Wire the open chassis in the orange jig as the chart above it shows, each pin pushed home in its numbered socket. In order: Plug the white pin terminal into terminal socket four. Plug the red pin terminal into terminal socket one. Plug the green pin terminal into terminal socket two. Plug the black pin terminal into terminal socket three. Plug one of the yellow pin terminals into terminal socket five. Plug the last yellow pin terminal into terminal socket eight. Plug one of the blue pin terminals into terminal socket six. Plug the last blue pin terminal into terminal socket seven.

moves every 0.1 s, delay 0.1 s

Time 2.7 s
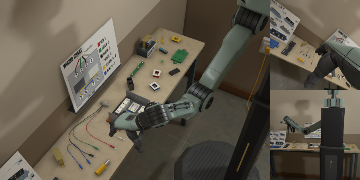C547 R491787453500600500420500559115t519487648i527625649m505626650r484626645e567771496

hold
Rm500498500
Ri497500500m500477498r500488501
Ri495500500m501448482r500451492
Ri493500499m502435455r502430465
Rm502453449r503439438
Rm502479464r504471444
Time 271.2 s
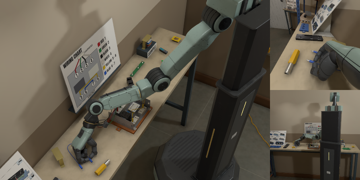C547 R445868481525591466420500440000t523543629i525565631m508553589r487548579e529807558

Rr500500496
Rt500504499i501497499m500500496
Ri501496499m500500496r500500497
Rt500505499m500500496r500500497
Rt500506498i501495498m500500496r500500497
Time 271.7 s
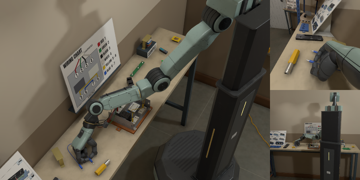C547 R445868481525591466420500440000t523543628i525564630m508553583r487548575e529807558

Rm500500496r500501497
Ri501494497r500501497
R500497500m500500497r500501497
R500491500
R501483500499499501500i500495498m500501497r500501498
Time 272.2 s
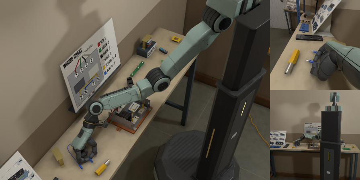C547 R445867481525591466420500440000t523543629i526564631m508553578r487549570e530808558

R503475502499499503500t500504499i500497499m500501499r500502499
R505472506499498506500t500503499i500498499m500500501r500501500
R509473508499497511500i500497498r500500501
R512474510498497514500t501504498i501496498
R515472510498496516500t501505497i501496497r500501500
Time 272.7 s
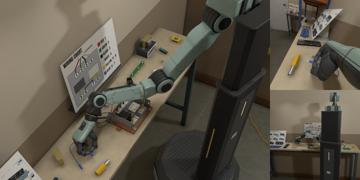C547 R447853483514593465423489438000t522543629i525564631m508553578r487551569e539817562

R515470509498496517500t501506497i501495497m500501499r500501499
R514468507498497517500m500501498
R511465503498497517500r500500499
R507462497498497517500
R504461492498498518500
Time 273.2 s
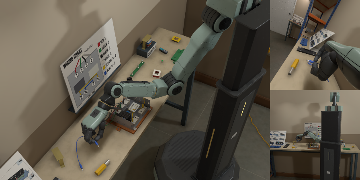C547 R453835487485592462434463435000t522543629i525564631m508554576r487551568e551825567

R501460488498498518500
R499461486497497518500
R498462486497497518500t501504498i501496498r499501499
R498465487498498518500t501505498
R500466489499498518500t501506497i501495497
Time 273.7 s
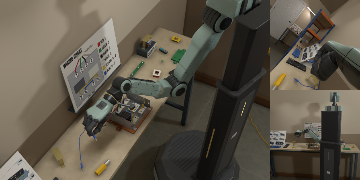C547 R451811479454578458457439434000t523543629i525564631m508554576r486552567e553825564

R503468491499497518500
R506468494499498518500
R510468497499498517500
R516469502499499514500t501505497
R520472506500499511500i501496498
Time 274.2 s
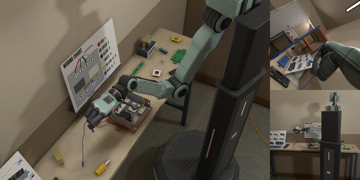C547 R455793477434560455480428433000t523543629i525564631m508554576r486552567e556827564

R523479510503500510500t501504498r500499501
R523488512506501510500
R522497512507501512500t500505497
R521505511508501514500t500506497i500495497
R520511509509502514500i501495497r500500499
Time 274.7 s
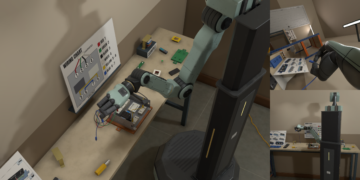C547 R466786482422550461494432427000t523543629i525564631m508554576r486551568e565831568

R517514506508502512500
R510516501508501511500t501505498i501496498
R506516498507501509500t501503499i500498499r500500501
R506517498505500506500m500499502r501500502
R506515500503500503500m500499503r501499503
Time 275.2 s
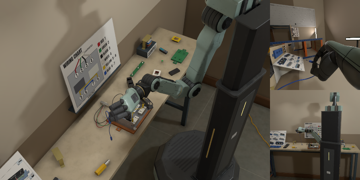C547 R472794484412537470505444418000t523543629i525564631m508554576r486551568e575835573

R504508501t500503498m500499504
hold
hold
Rr500500501
hold
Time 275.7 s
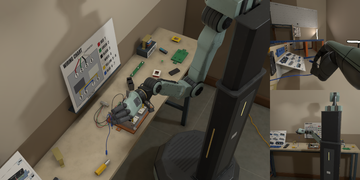C547 R474797484412536470506445417000t523543628i525565631m508553580r487550570e577835574

hold
hold
hold
R501501508
R502503516
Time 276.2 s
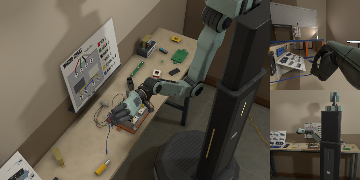C547 R474797485412536470506445417000t523543628i525565631m508553580r487550571e577835575

R503507523501500500500
R504513527
R505523528501501500500
R506531527503502500500
R510532525506503500500
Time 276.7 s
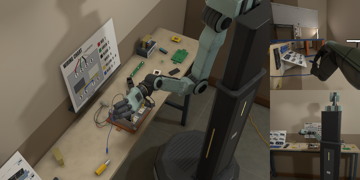C547 R476805498411537472505447415000t523543628i525565631m508553580r487550571e588838584

R514528525509504501500
R518522530512505501500
R522518536514505500500
R524518539513506500500
R524520539513506501500t500504498i500497498m500500499r500500499
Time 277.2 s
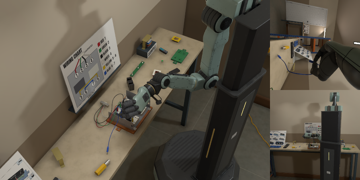C547 R486818516409540486499465406000t523543628i525565631m508553580r487550571e606837594

R523523536514506501500t501505498i501496498m500501498r500500498
R521525533515506500500t501505497i501495498m500501497r500501498
R517525528513505500500t501506497r500501498
R512524523510504500500i501495497m500500498
R509522516507502500500r500501499
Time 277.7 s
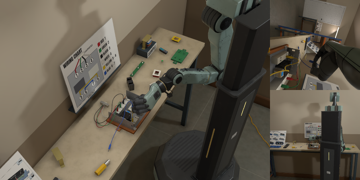C547 R497831534409540505490488401000t523543628i525564631m508554577r487551569e623833604

R506518510504501500500t500504498i500497498r500500499
R503510505t500503498i500498499m500500502r500499501
R501503502m500500503r500499502
Rr500499503
Rm500500502
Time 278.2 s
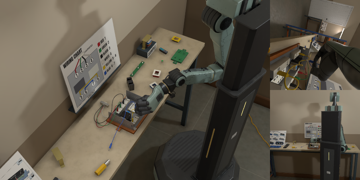C547 R500838539409540508488493401000t523543628i525564631m508553578r487551569e626832606

hold
hold
hold
R500507500500501499500
R500515500499501498500
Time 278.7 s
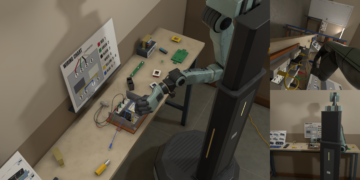C547 R500838539409540508488493401000t522543628i525564631m508553580r487550571e626832606

R500518500
R500517500499500499500
R500514500
R500511500
R500509500
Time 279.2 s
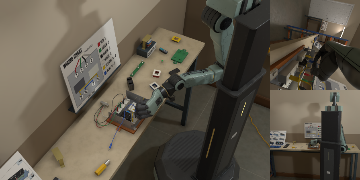C547 R500847539410542508487492401000t522543628i525565631m508553580r487550571e627831607

R500506500t500503499i501497498m500499501r500500501
R500505500
R500505500
hold
hold
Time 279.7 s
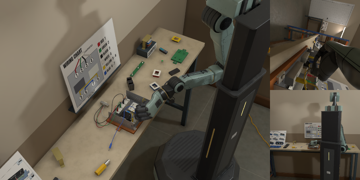C547 R500850539410542508487492401000t522543629i525564631m508552581r487550572e627831607

R500501500i500497499
Ri500496499
Rt501504498i501496498m500501499r500500499
Rt501505498i501495498m500501498r500500498
Rt501506498i501494497m500501497r500501497
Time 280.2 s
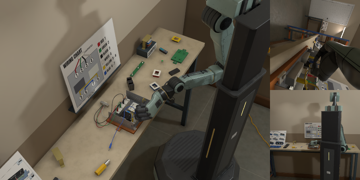C547 R500850539410542508487492401000t522543629i525564631m508553580r487550571e627831607

Rt501507497m500501497
Rr499501498
Ri501493497m500500498
Rt502508496i502492496m500500499
R500502500t502511495i502490494
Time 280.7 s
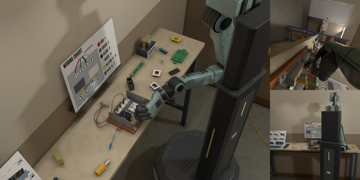C547 R500850539410542508487492401000t522543629i525564631m508554576r486552568e627831607

R500503500
R500505500
R499506500
hold
R500503500r500500499
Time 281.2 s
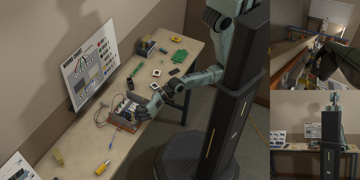C547 R500851539410542508487492401000t521543629i525564631m508554576r486552568e627831607

hold
hold
hold
hold
hold
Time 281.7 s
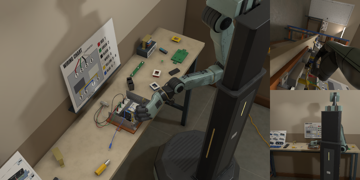C547 R500851538410542508487492401000t521543629i525564631m508554576r486552567e628831607

R500501500
R500500500t502510495i502492495m500500501r501499502
R499500500t501505497i500499497m500501504r501499506
R499499500t501500499i500506499m500499507r501496509
Rt501499500i499507500m500497510r500497509
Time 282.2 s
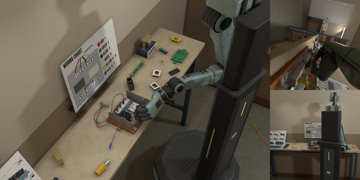C547 R500851539410542508487492401000t522543629i525565631m508554578r487550571e627831607

R500498500t500498500i499507500m500499506r500499507
R499497500501500501500i499503500
R499495501t500499500m500500503
R499494501501499501500m500500503
R499495501501499501500
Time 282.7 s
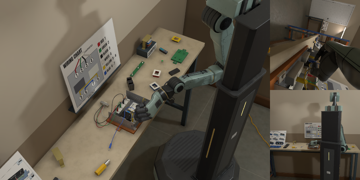C547 R499849539409541509488493401001t522542628i524572630m508552587r487549580e627831606

Rm500500502
R500499500
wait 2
Rt500501500i500499500
Rt500505500i501496500
hold
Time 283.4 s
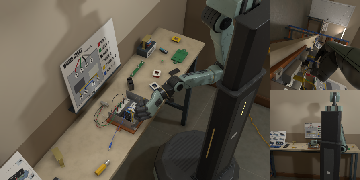C547 R499848539409540508488494401000t522542628i524571630m508552590r487549580e627831606

Ri501495500
Rt500503500i500496500
Rt500503500i500496500
Rt500503500i500496500
R500502500t500504500i501495500
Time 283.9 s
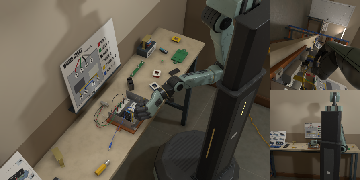C547 R499848539409540508488494401000t522548629i525565631m508552590r487549580e627831606

R500504500t500505500i501495499
R500506500t500500499i501495498
R500508500t501506496i501494496m500500498r500500499
R500509500t503512493i502489493m500500496r500500496
R500510500t504517490i503485490
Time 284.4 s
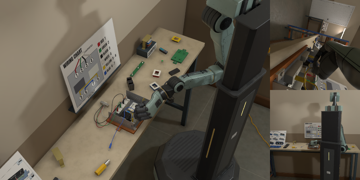C547 R499849539409540508488494401000t520548629i525563631m508552589r487549579e627831606

R501511501i503485491m500500496r500500496
R501512501t505515491i503486491m500500496r500500497
R500510501t505514493m500500496r500500497
R500511501t505514492i503486491m500500496r500500497
Rm500500496r500501497
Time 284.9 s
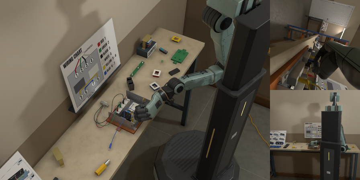C547 R499851539408540508488493401000t519550628i525563631m508552582r487549573e628831606

Rm500500496r500501497
R500511501m500500496r500501497
hold
R500510501m500501499r500501498
R500506500501500499500t505508495i502491494m500500502r500500501
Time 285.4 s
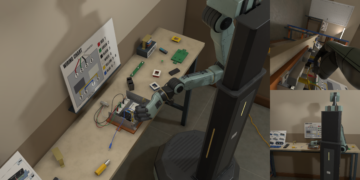C547 R499851539409540508488493401000t519550628i525563631m508553577r487550569e628831606

R500501500500500500500t504498499i500502498m500500505r500499507
R499500500t503491501i499509500m500499510r500499509
R499499500t503490501i498510500m500500507r500500508
R501495500t503490502i499509502r500499505
R502490500t501495501i499503501m499500503
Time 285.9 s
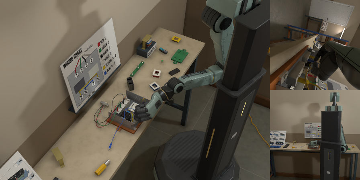C547 R499850539409540508488493401003t522540629i524573630m508552586r487549578e628831606

R503483500t500499500m499500503
R503478499499500499500t499501500i500499500
R501478496497502497500m500501502
R498481493495504495500t500501500
R496486492494505494500
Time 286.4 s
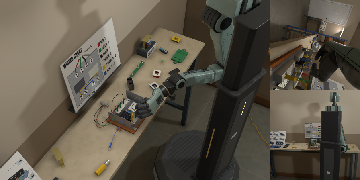C547 R500839537411544509485489402004t522539629i524573631m508552589r487548579e625832606

R495492494494504494500
R496496497496502497500
R499498499499501499500
hold
R500500500
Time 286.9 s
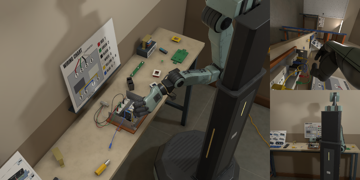C547 R499837535414550510480484403004t522540629i524573631m508553589r487548579e621833605

hold
hold
hold
R498498498497502498500
R496495497494505496500
R493493495493507494500
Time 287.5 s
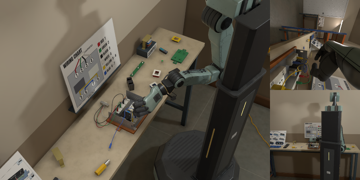C547 R498836535415552511476481405004t522540629i524573631m508553589r487548579e619834604

R492493494492508493500
R491492494490510492500
R490492494489511492500
R489492494489512493500
R489493494489513493500
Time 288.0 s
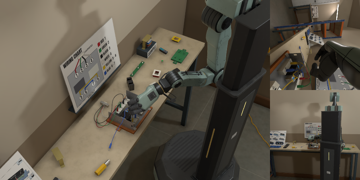C547 R493833532426566515455468416004t522540629i524573631m508553589r487548579e609837598

R489493493489514493500
R489494493490514493500
R489496492490514494500
R489497492490514495500
R489498490491515495500
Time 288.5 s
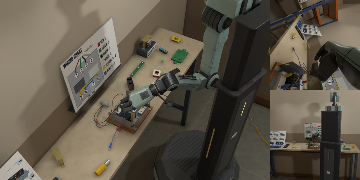C547 R488831528438577518433461437004t522540629i524573631m508553589r487548579e597838590

R489501489492515494500
R489503487493515494500
R489505486493516494500
R490507485493516494500
R491508485493516494500
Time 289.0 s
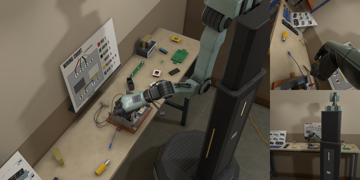C547 R482833522454586521414462466004t522540629i524573631m508553589r487548579e584837576

R491509485493516494500
R492510485493515494500
R493511485493515493500
R494511486492515493500
R494511487491515494500
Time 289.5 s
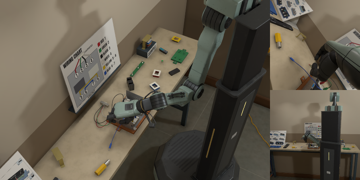C547 R478839513471594520404470499004t522540629i524573631m508553589r487548579e573832563

R495511489491515495500
R495510490491515495500
R495510491491515494500
R495511492491515494500
R495512494492515495500
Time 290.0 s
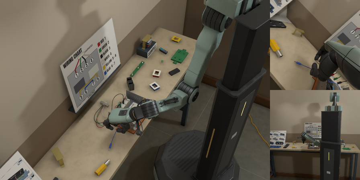C547 R476845507485598509407483532004t522540629i524573631m508553589r487548579e566828555

R495512495492515495500
R496513496492515496500
R497514497494514496500
R497515498495511497500
R498516499496508498500
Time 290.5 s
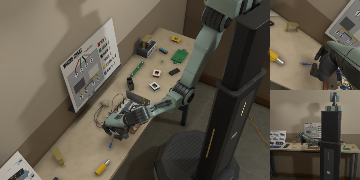C547 R474853504495600498419497558004t522540629i524573631m508553589r487548579e560824551

R500516501497505498500
R500509501499503499500
R500503501500501500500
hold
hold
